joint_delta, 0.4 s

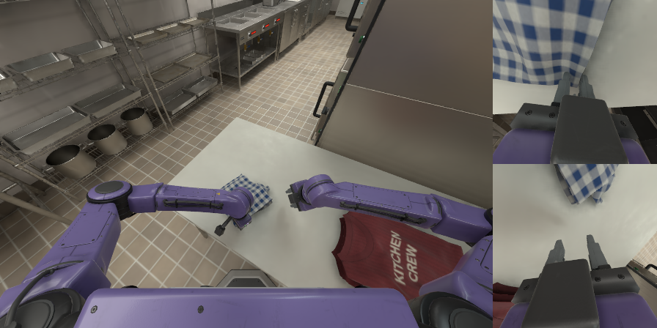R joints 78 67 81 135 -105 -78 -9, 418 -181 92, 36 11 -93, 88 27 38, 45. L joints 67 27 82 114 -88 -102 70, 352 33 14, 5 4 -100, -79 -61 -7, 21. Torso joints 826. Base. Head 0 52. Camera 124 0 685, 62 0 -79, 0 -100 0

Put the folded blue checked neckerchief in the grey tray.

R500499500498501500499500 L499505500495496506493495 B500500500
